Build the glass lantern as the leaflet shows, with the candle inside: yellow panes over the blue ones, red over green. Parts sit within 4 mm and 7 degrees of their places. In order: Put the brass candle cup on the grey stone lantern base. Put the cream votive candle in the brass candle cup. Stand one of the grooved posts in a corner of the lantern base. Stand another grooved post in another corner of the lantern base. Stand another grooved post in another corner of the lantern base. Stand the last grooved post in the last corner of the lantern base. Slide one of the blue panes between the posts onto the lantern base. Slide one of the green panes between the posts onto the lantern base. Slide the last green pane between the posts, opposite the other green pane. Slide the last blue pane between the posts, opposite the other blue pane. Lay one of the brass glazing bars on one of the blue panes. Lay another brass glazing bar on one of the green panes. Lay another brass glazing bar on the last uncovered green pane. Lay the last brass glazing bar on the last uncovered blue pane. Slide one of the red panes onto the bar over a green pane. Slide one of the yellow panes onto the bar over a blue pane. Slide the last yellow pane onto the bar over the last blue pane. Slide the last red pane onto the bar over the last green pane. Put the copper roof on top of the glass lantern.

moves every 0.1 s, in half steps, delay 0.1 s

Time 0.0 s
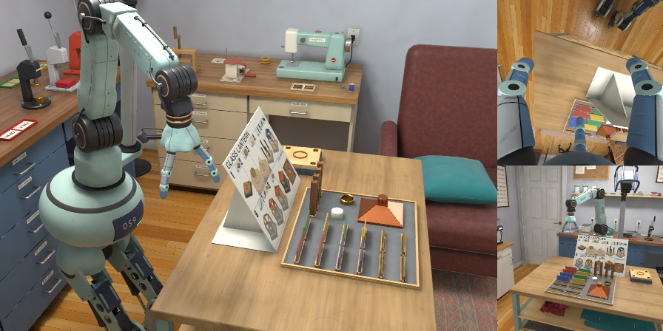C529 R456664531500600500548500588142t500418647i571541647m429541647e403577595

hold
R500492500
R501476498e500478500
R501462498e500456497
R504458498498500499500e500444497
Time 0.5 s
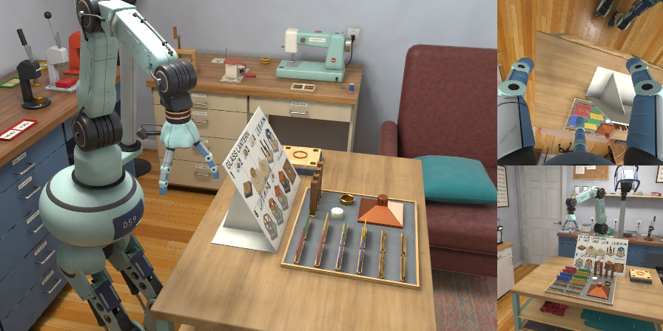C529 R455658531500600500548500588142t500418647i571541647m429541647e402572595

R504474498500500500500e501456496
R497490500502500501500e503478497
hold
hold
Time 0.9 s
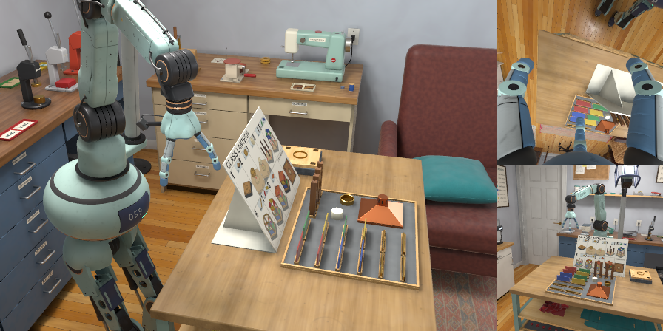C529 R456656531500600500548500588142t500418647i571541647m429541647e403566594

hold
hold
R503494500
R500488500
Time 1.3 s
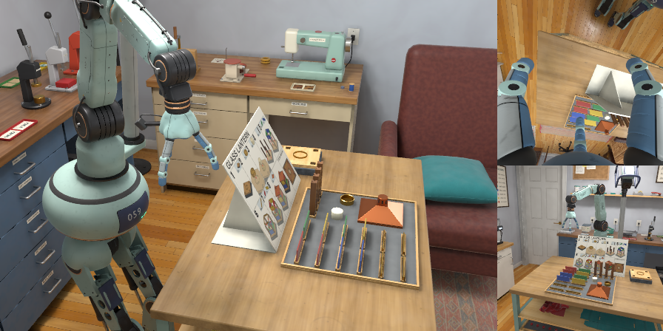C529 R456655531500600500548500588142t500418647i571541647m429541647e402567595

R499488502
R500492500
hold
hold
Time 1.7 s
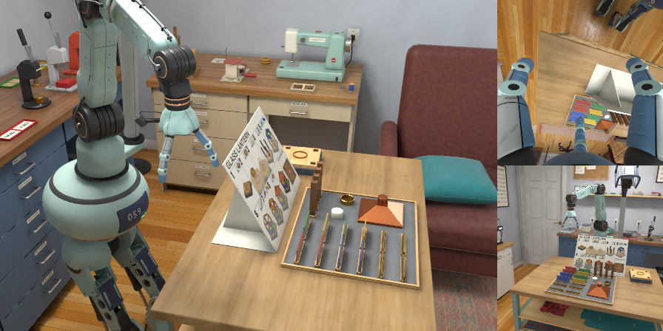C529 R456653531500600500548500588142t500418647i571541647m429541647e402566595

hold
hold
B501504505
B502511513
B502519523
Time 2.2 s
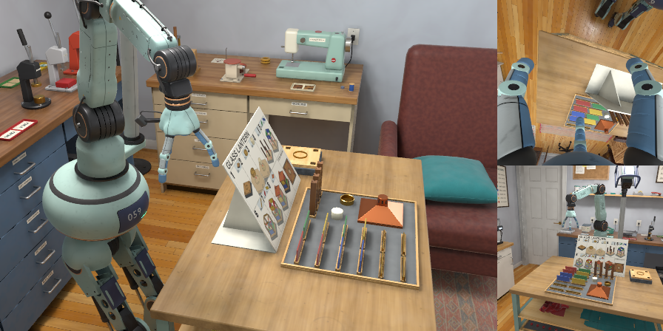C529 R457653532500600500547500588142t500418647i571541647m429541647e404566597

R503498505 B503525530
B504530536
B504532539
B504532540
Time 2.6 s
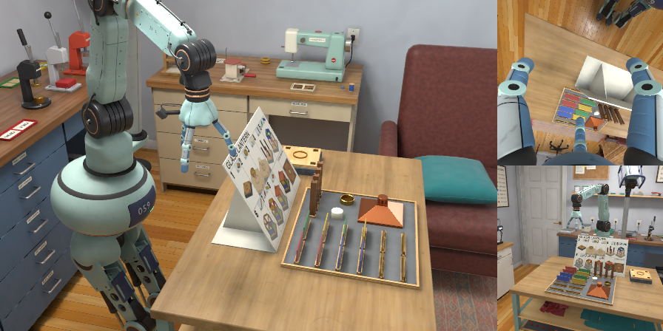C529 R470653549500600500539500592142t500418647i571541647m429541647e412566608

B504531538
B504528534
B503523528
B502515519
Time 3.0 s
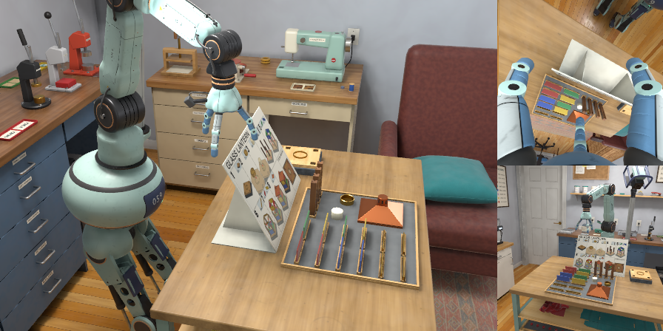C529 R484653569500600500528500596142t500418647i571541647m429541647e418566621

B501507510
hold
hold
hold
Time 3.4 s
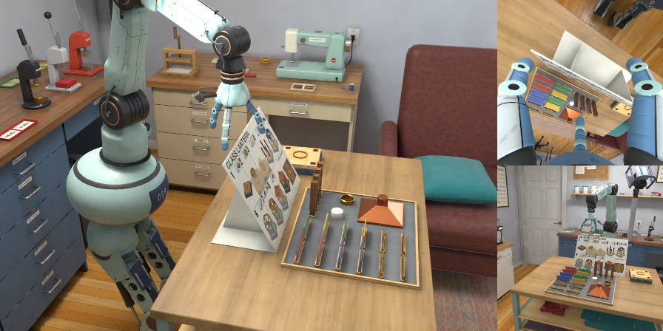C529 R486653574500600500526500597142t500418647i571541647m429541647e419566623

hold
R502500501t500501500i499500500m501500500
R506500502500504500500t500512500i490494500m510494500
R512500504500508500500
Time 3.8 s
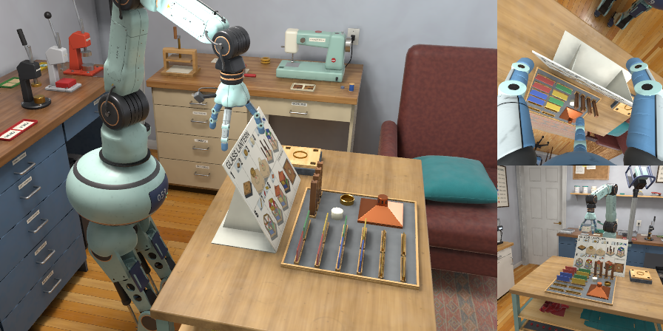C529 R486653573500600500526500597142t500419647i570541647m430541647e419567623

R524500509500512500500t500511500i491495500m509495500
R537500512500520500500t500507499i491495499m509495499
R553500517500528500500t500506500i491495500m509495500
R565500522500536500500t500505500i491495500m509495500
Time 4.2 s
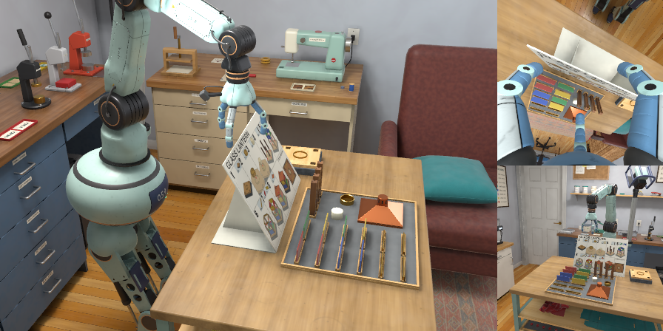C529 R493653576499600500538500592116t500433647i557533647m443533647e424568621

R574502526500542500500t500506500i490494500m510494500
R580506529501546498500t500507500i490494500m510494500
R583514528501546498500t500508500i490494500m510494500
R583524528501546498500t500508500i490494500m510494500
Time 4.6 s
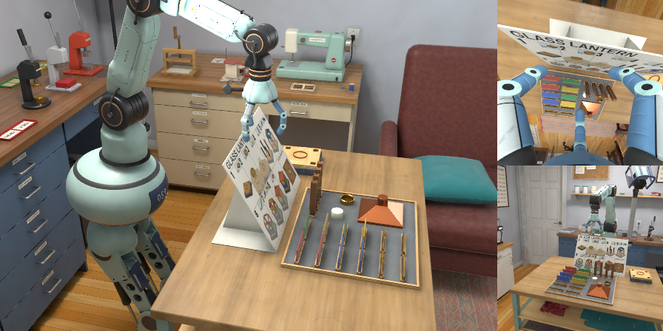C529 R509654581499600500565501576094t500441647i546526647m454526647e435572618

R581536527501546498500t500508500i490494500m510494500
R578542527498544499500t500508500i491495500m509495500
R578548527498544499500t500508500i495498500m505497500
R577548526500542497500t500511500i497498500m503498500
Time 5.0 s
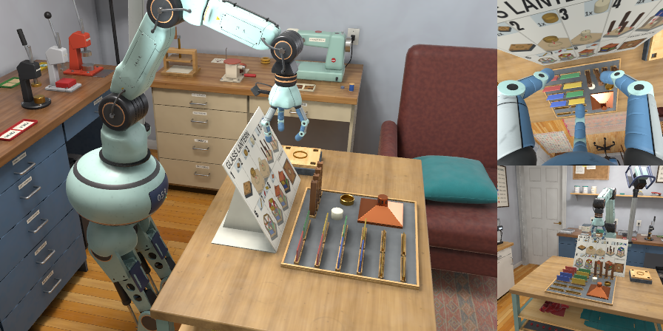C529 R527661587499600499587501550071t500450647i535520647m465520647e450580616

R577550526501542498500t500501500i498499500m502499500
R574550526501542498500t500509498i487492496m513492496
R575550525500542497500t500505500i499499500m501500500
R575548525500542497500t500510498i490494497m510495497
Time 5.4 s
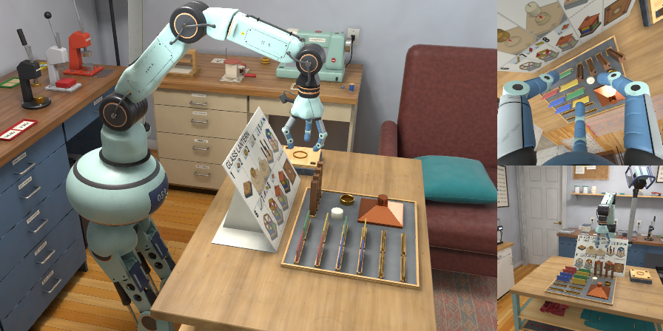C529 R543672593499600500598501520055t500459646i528516646m472516646e464591616

R575550528501544498500t500502501i506503502m494504502
R574548526501542498500
R572548525500540497500
R571548524500540497500i503502500
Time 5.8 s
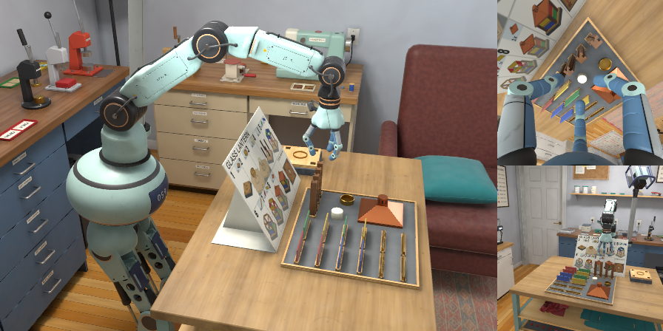C529 R559682599499600500599501488056t500463647i531517647m469518647e478608617

R560542521501534498500m499500500
R549536516500528500500
R535534511498520499500
R525534507500512497500
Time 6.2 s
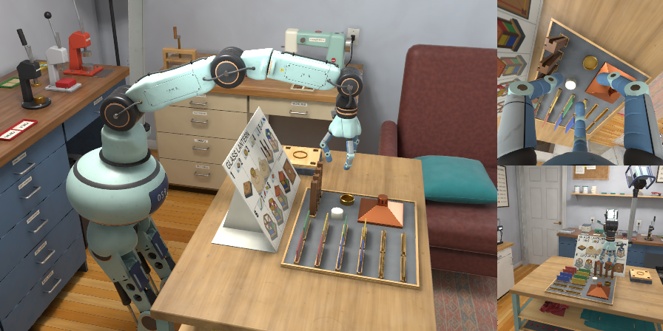C529 R572691603499600500593501464059t500463647i532518647m468519647e487626618

R516542505501508498500
R512554504500506500500
R510564503500504500500
R509572502498504499500
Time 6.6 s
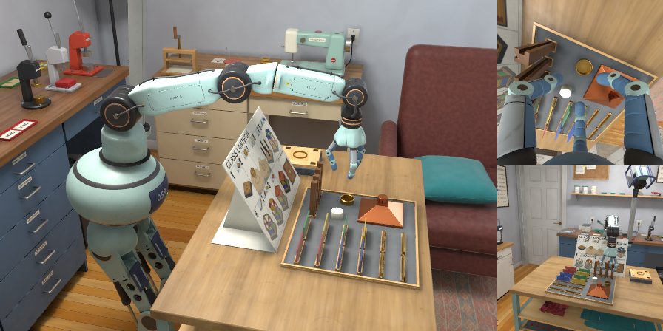C529 R575701604499600500591501459059t500463647i532519646m468519647e490636618

R504568501
R503554500501502498500
R503538500
R503530500
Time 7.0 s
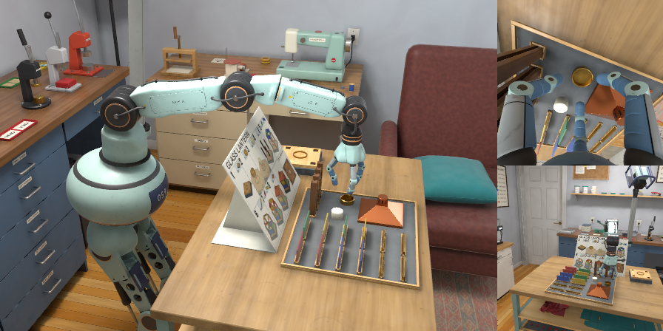C529 R576715604500600500590500457059t500463647i532519646m468519647e491641618

R502516501
hold
R500500500
hold
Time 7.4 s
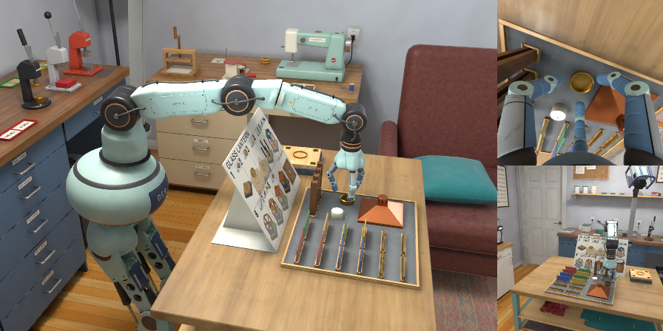C529 R576718604500600500590500457059t500463647i532519646m468519647e491642618

hold
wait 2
R501508498498500499500
R501516496498500496500
R502522494499500494500
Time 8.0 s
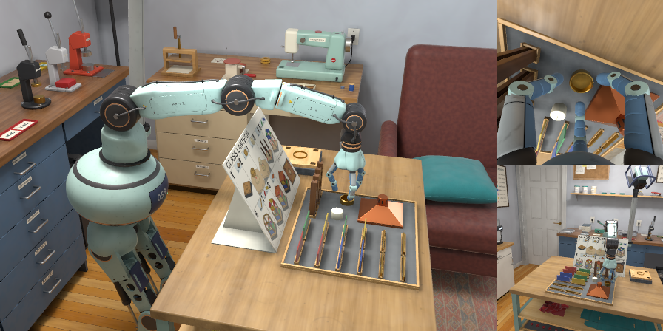C529 R576719604501600500590499457059t500463647i532519646m468519647e491641618

R504524495499500494500
R503524497
R501518498
R500510500
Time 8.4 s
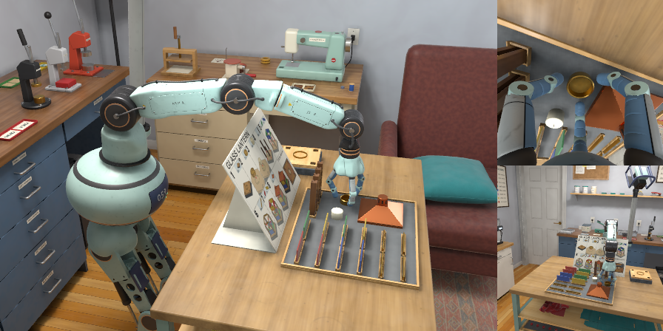C529 R577724603504600499590496457059t500463647i532519646m468519647e491642617

hold
hold
hold
Rt500505500i496498500m505497500
hold
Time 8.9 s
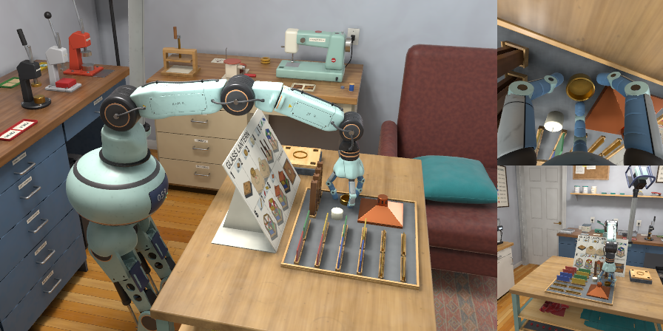C529 R577725603504600499590496457058t500463647i532518646m468518647e491642618

Rt500505500i496498500m505497500
Rt500505500i496498500m505497500
Rt500505500i496498500m505497500
Rt500505500i496498500m505497500
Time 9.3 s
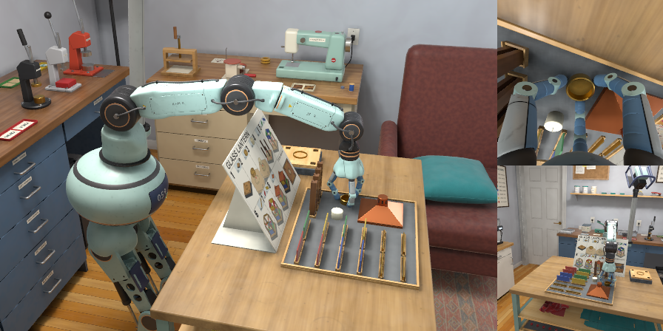C529 R577725603504600499590496457044t500470647i527516646m475515647e491642618

Rt500505500i496498500m505497500
Rt500501499i499500500m502499499
Rt500504498i495497498m506497497
Rt500508497i491494496m510494495
Rt500510497i489493496m512493495
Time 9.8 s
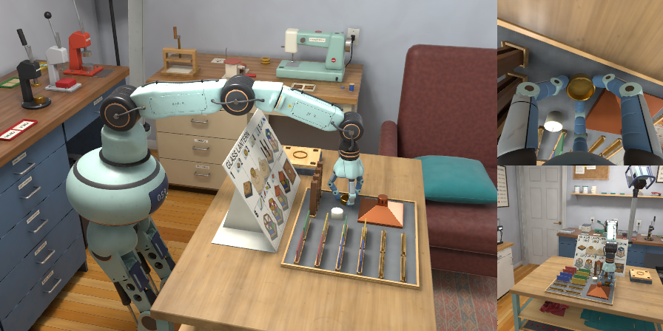C529 R577725603504600499590496457040t500472646i525515646m477513647e491642618

Ri489494496
R500494500
R500484500
R500468503
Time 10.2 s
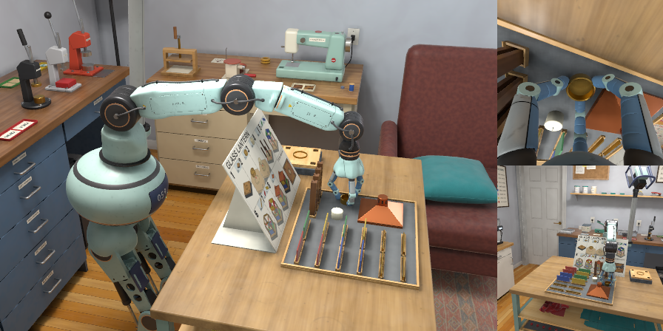C529 R577723603504600499590496457039t500473646i525515646m477513646e491641618

R499450504
R495430509
R492408517
R490404522
